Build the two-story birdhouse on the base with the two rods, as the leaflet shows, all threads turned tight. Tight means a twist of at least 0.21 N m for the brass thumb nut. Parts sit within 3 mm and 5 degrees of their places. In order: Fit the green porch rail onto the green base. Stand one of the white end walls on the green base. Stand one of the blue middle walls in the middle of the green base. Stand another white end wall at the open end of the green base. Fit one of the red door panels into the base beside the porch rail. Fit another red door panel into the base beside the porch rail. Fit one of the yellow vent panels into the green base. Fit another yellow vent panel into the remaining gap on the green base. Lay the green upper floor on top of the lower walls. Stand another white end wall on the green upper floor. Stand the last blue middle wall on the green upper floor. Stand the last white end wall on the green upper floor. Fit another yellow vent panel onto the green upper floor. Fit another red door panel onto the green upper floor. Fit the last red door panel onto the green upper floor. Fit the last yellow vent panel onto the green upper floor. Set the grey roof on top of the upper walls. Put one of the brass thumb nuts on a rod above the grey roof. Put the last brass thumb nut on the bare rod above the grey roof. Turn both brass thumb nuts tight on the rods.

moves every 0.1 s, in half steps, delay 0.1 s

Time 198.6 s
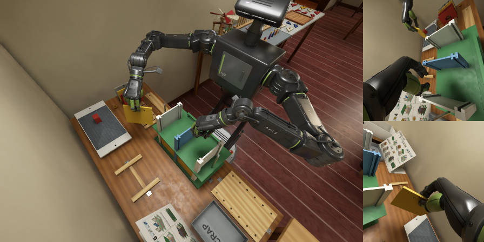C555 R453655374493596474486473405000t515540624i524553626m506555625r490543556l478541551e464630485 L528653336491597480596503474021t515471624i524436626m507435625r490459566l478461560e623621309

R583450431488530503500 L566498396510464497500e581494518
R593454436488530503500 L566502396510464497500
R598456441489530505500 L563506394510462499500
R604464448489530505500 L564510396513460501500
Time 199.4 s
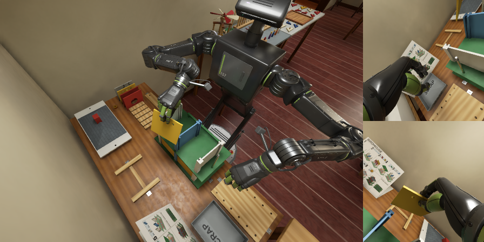C555 R493637347473590467450457424000t515540624i524554626m506555625r490543556l478541551e467626437 L556656291500600496595502531021t515471624i524436626m507435625r490459566l478461560e652621317

R607482474491526506500e580436386 L527506460504484501500
R591486478494522508500e576426410 L513502480
R576494484497518505500e573432431 L506502492500498500500
R557494489497514503500e563446450
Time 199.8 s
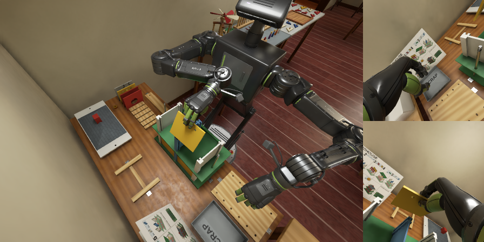C555 R515634340462587467440450437000t515540624i524554626m506555625r490543556l478541551e483614412 L563658281499600501590500543021t515471624i524436626m507435625r490459566l478461560e655621318

R542498493497510503500e549458466
R524500498e532470481
R513500501t502514495i497491496e520480491
R505500503500500500500e512484497
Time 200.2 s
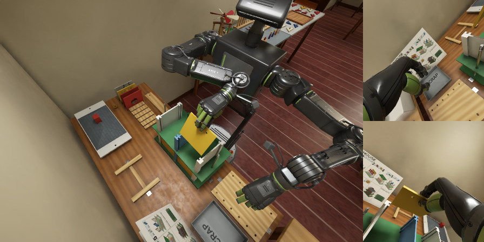C555 R525633338457585469437447444000t515540624i524554626m506555625r490543556l478541551e493604405 L563658280499600500590501544021t515471624i524436626m507435625r490459566l478461560e655621318

R503500503e510486497
Re506492498
hold
hold
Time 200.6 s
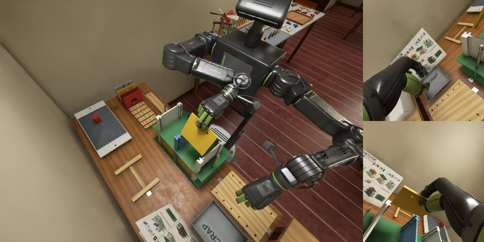C555 R526634337457585469437447444000t515540624i523554626m506555625r490543556l478541551e494601404 L563658280499600500590501543021t515471624i524436626m507435625r490459566l478461560e655621318

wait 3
R499498504 L499496504
R498498507 L498496507
hold
hold
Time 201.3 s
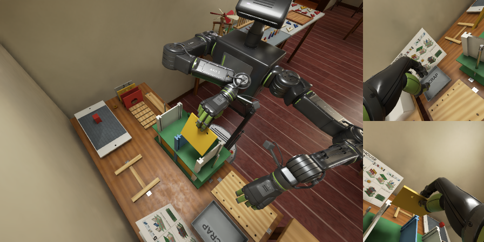C555 R525634338457585469437447443000t515540624i523554626m506555625r490543556l478541551e494601405 L563658281499600500590501544021t515471624i524436626m507435625r490459566l478461560e655621318

hold
R497506503495502503500
R492514502491502504500
R490514503489502505500
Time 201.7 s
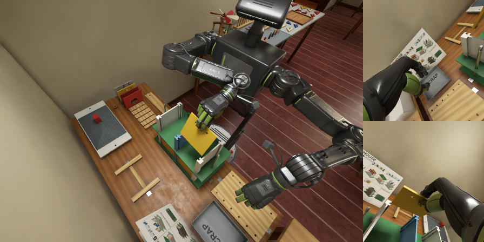C555 R525634338456584468437446445000t515540624i523554626m506555625r490543556l478541551e494602405 L562658281499600500590501544021t515471624i524436626m507435625r490459566l478461560e655621318

R493510504491502504500
R497504505
R499500504
hold
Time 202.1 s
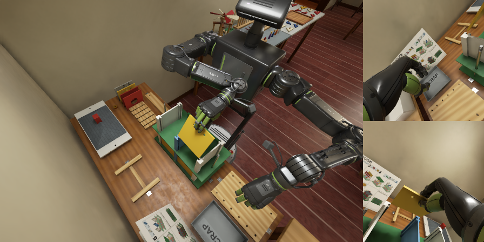C555 R523637338453581463438441449000t515540624i523554626m506555625r490543556l478541551e493603405 L562658281499600500590501544021t515471624i524436626m507435625r490459566l478461560e655621318

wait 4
R498504499498500501500
R497510497
R499510498499498502500
R501508502
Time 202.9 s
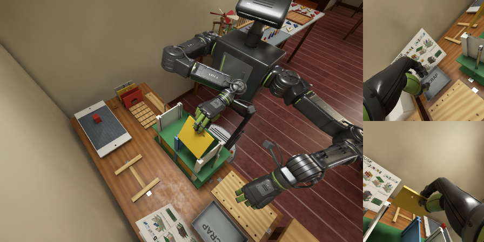C555 R523638337453580463438440449000t515540624i523554626m506555625r490543556l478541551e493604404 L562658281499600500590501544021t515471624i524436626m507435625r490459566l478461560e655621318

R503506505501496502500
R504502507502496501500
R505500503502496501500
R505500497500496500500
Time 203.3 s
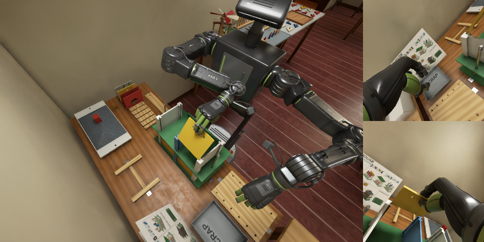C555 R523640337453580462440440447000t515540624i523554626m506555625r490543556l478541551e493605404 L562658281499600500590501544021t515471624i524436626m507435625r490459566l478461560e655621318

R502500499498498499500
R497500505497498497500
R496500509495500495500t501513495
R494502510492502494500
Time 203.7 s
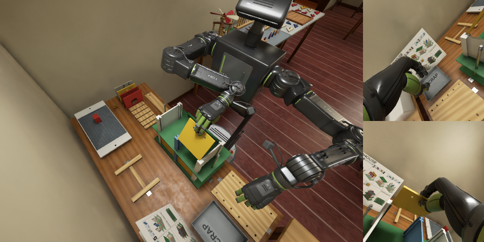C555 R524641336455580461441440446000t515540624i523554626m506555625r490543556l478541551e493605405 L562658281499600500590501544021t515471624i524436626m507435625r490459566l478461560e655621318

R496502509494504493500
R498500507500506492500
R494496502506504490500e497496503
R491492496510502489500
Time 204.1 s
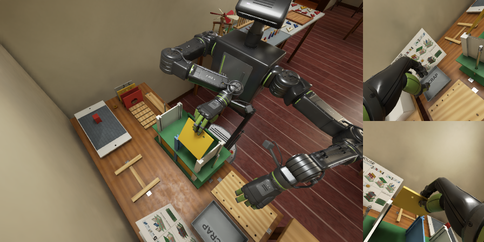C555 R523641337458581460436442450000t514540624i523553626m506555625r490543556l478541551e491607405 L562658281499600500590501543021t515471624i524436626m507435625r490459566l478461560e655621318

R491492498
R496496501501500498500
hold
hold
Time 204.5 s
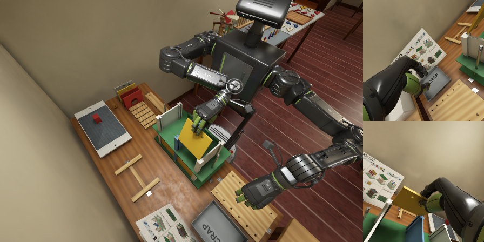C555 R522641336462585464433447448000t514540624i523553626m506555625r490543556l478541551e490606406 L562658281499600500590501544021t515471624i524436626m507435625r490459566l478461560e655621318

R491494496506500492500e494486508
R480490489512500484500e490474515
R475490484518500481500e488480516
R475492484518498481500
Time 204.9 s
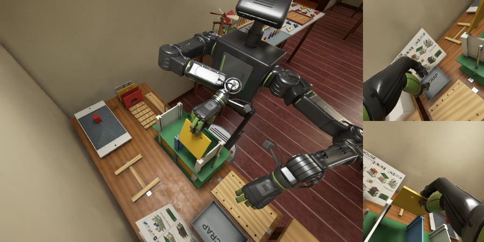C555 R520640335466588468430454446000t514540624i523553626m506555625r490543556l478541551e489604408 L563658281499600500590501544021t515471624i524436626m507435625r490459566l478461560e655621318

R477496483516498481500
R479502485514500482500
R480512487514500484500
R483524490511500487500
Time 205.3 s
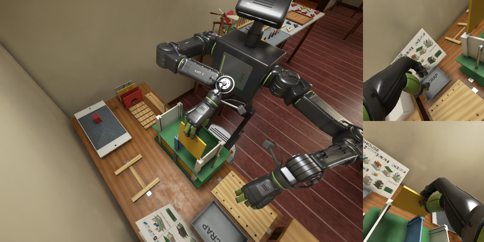C555 R516640332478595478426469441000t514540624i523553626m506555625r490543556l478541551e487604410 L562658281499600500590501544021t515471624i524436626m507435625r490459566l478461560e655621318

R490544494506500492500
R496562501
R499572502e497538497
R499572504e499536496
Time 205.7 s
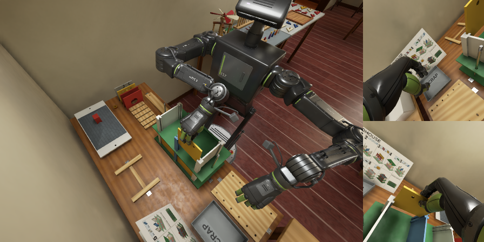C555 R513650329487598485423480439000t514540624i523553626m506555625r490543556l478541551e486610410 L562658281499600500590501544021t515471624i524436626m507435625r490459566l478461560e655621318

R501568504e501536496
R501560502e501544496
R501546502
R501528504
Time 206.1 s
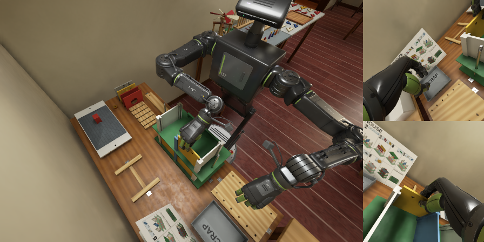C555 R513665329486598485423480439000t514540624i523554626m506555625r490543556l478541551e485619409 L562658281499600500590501544021t515471624i524436626m507435625r490459566l478461560e655621318

R499514504
R499506504
R499502502
hold
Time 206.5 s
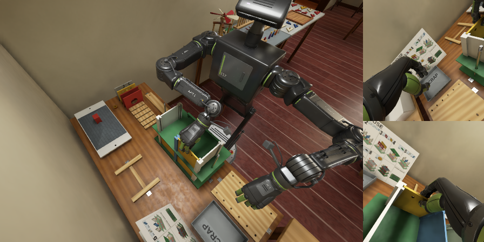C555 R513670329486598485423480439000t514540624i523554626m506555625r490543556l478541551e485622409 L562658281499600500590501544021t515471624i524436626m507435625r490459566l478461560e655621318

hold
Rt501510497i499494498m500495498
R501496504t500503499i500498499m500498499
R501494504t500499500i500501500m500501500
R501492502t500497500i500503500m500503500
R501478502t500495500i500505500m500505500
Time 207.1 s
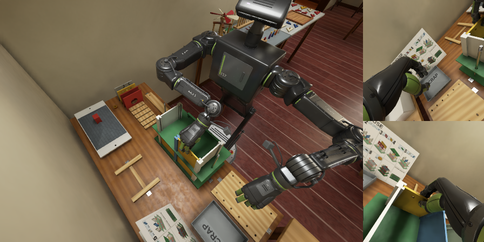C555 R513670329486598485423480439001t514539624i523554626m506555625r490543556l478541551e485622409 L562658281499600500590501544021t515471624i524436626m507435625r490459566l478461560e655621318

R499464504t501492500i500509500m500508500r500498504l500500503
R499458504t501493500i500506500m500505500l500499503
R498460507500498500500t501497500r500498507l501498506
R482468517502488499500r500500504l500499503
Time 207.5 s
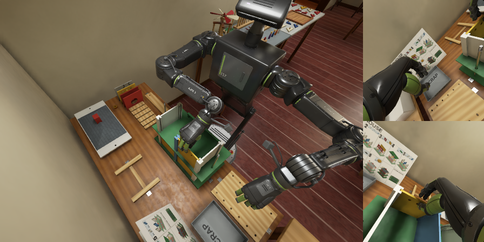C555 R513664329486598485423480439017t515531624i523562626m506563625r490541559l478541553e485619409 L562658281499600500590501544021t515471624i524436626m507435625r490459566l478461560e655621318

R463474531501478498500t500501500r500500502
R439480549503464497500r500500502l500500502e430488587
R422480566506454498500i501500500e419486618
R413484577506450498500r500500502e426496635
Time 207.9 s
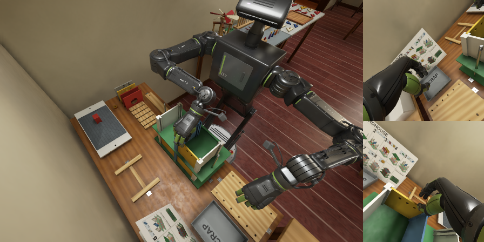C555 R506659335490598485434482427017t515531624i523563626m506563625r490541563l478540557e476616421 L563658281499600500590501544021t515471624i524436626m507435625r490459566l478461560e655621318

R411488579506450498500r500500502l501500501e443502637
R414494581508452498500l501500501e460504632
R416500582508456498500e474508629
R417504584506462498500r500499501e486510620
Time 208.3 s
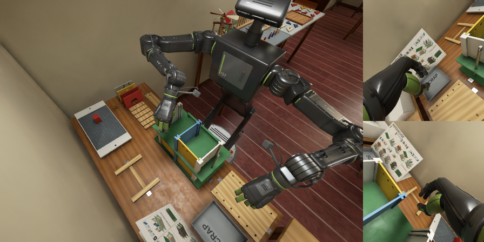C555 R489656350495599487461486409017t515531624i524563626m506563625r490541565l479540558e463616451 L562658281499600500590501543021t515471624i524436626m507435625r490459566l478461560e655621318

R418512588504466501500e497510608
R420520589504470501500
R425524592506472500500
R429526593506474500500
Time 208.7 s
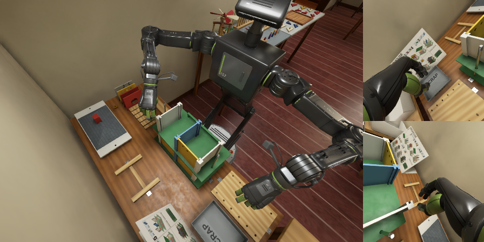C555 R469659370500600491490491401017t515531624i524563626m506563625r490540566l479540559e461618476 L562658281499600500590500544021t515471624i524436626m507435625r490459566l478461560e655622318

R431530593506472500500
R433534592506470500500
R436536593504468501500
R440540594504466501500
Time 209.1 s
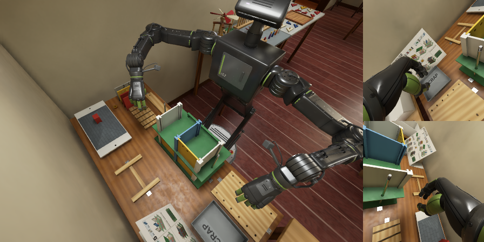C555 R454666391501600495510495401017t515531624i524563626m506563625r490540566l479540559e465622491 L562658281499600500590501544021t515471624i524436626m507435625r490459566l478461560e655622318

R442542596504464501500e512506530
R445546597504464501500
R447548599503466503500
R448552601501470502500
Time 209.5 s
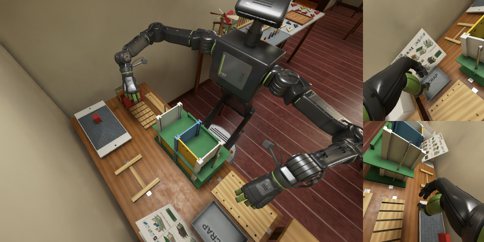C555 R441675411502600498535497406017t515531624i524563626m506563625r490540566l479540559e468624498 L562658281499600500590501544021t515471624i524436626m507435625r490459566l478461560e655621318

R447552599501472502500
R449552596502474501500
R454550591502476501500
R462544574501480502500
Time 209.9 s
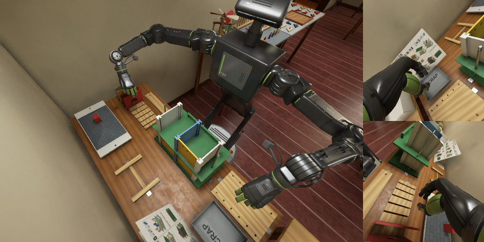C555 R429687433502600499554498416017t515531624i524563626m506563625r490540566l479540559e469628500 L562658281499600500590501544021t515471624i524436626m507435625r490459566l478461560e655621318

R468536560501484502500
R480526541501490502500e493506481
R490516523501494502500
R496506509
